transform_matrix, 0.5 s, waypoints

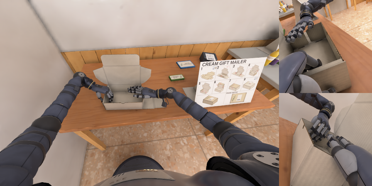R 522 -55 794, 6 57 -82, 40 74 54, 29, tips 52 105 74, 26 143 97, 4 154 102, -18 144 97, -38 124 84. L 524 161 808, -36 -16 -92, 4 98 -19, 15, tips 18 -31 124, 21 -60 124, 4 -62 124, -12 -63 121, -28 -62 110. Base. Head -7 51. Camera 116 -10 1370, 63 -7 -77, -12 -99 0
right matrix: -0.913 0.404 0.056 0.522 0.361 0.736 0.572 -0.055 0.190 0.543 -0.818 0.794; gripper: 0.029; thumb: 0.052 0.105 0.074; index: 0.026 0.143 0.097; middle: 0.004 0.154 0.102; ring: -0.018 0.144 0.097; little: -0.038 0.124 0.084
left matrix: -0.933 0.042 -0.359 0.524 0.105 0.982 -0.159 0.161 0.345 -0.186 -0.920 0.808; gripper: 0.015; thumb: 0.018 -0.031 0.124; index: 0.021 -0.060 0.124; middle: 0.004 -0.062 0.124; ring: -0.012 -0.063 0.121; little: -0.028 -0.062 0.110
base: 0.000 0.000 0.000
head: -0.120 0.888

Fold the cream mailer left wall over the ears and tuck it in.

right matrix: -0.907 0.420 0.027 0.520 0.356 0.732 0.581 -0.053 0.224 0.536 -0.814 0.772; thumb: 0.056 0.104 0.075; middle: 0.004 0.153 0.102; ring: -0.018 0.145 0.097; little: -0.041 0.120 0.089
left matrix: -0.901 0.000 -0.433 0.522 0.082 0.982 -0.171 0.165 0.425 -0.190 -0.885 0.810; gripper: 0.000; thumb: 0.022 -0.073 0.102; index: 0.020 -0.040 0.116; middle: 0.004 -0.052 0.120; ring: -0.012 -0.058 0.120; little: -0.027 -0.060 0.108
base: 0.000 0.000 0.001
